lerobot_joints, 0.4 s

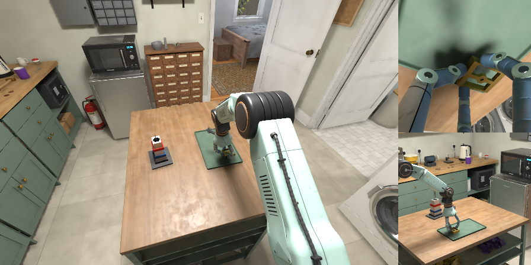R joints 6 49 78 -10 48 90, 598 -94 47, 1 -14 -99, 3 -99 14, 32, tips 0 -5 145, 29 16 146, -30 16 146. Torso joints 318. Base. Head -15 41. Camera 50 188 718, 73 -20 -66, -26 -97 0
{"j1.pos": 5.5, "j2.pos": 49.3, "j3.pos": 77.9, "j4.pos": -10.3, "j5.pos": 47.7, "j6.pos": 89.7, "grip.pos": 23, "thumb_x.pos": 0.0, "thumb_y.pos": -5.0, "thumb_z.pos": 144.7, "index_x.pos": 28.9, "index_y.pos": 15.7, "index_z.pos": 146.2, "middle_x.pos": -30.0, "middle_y.pos": 16.4, "middle_z.pos": 146.2, "t1.pos": 317.7, "forward.pos": 0.0, "left.pos": 0.0, "turn_left.pos": 0.0, "pan.pos": -15.1, "tilt.pos": 41.2}

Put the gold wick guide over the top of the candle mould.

{"j1.pos": 5.2, "j2.pos": 48.8, "j3.pos": 78.0, "j4.pos": -10.2, "j5.pos": 48.3, "j6.pos": 89.2, "grip.pos": 12, "thumb_x.pos": 0.0, "thumb_y.pos": 4.4, "thumb_z.pos": 139.4, "index_x.pos": 12.0, "index_y.pos": 7.4, "index_z.pos": 140.0, "middle_x.pos": -13.3, "middle_y.pos": 7.9, "middle_z.pos": 140.6, "t1.pos": 317.7, "forward.pos": 0.0, "left.pos": -0.1, "turn_left.pos": 0.0, "pan.pos": -15.1, "tilt.pos": 41.2}
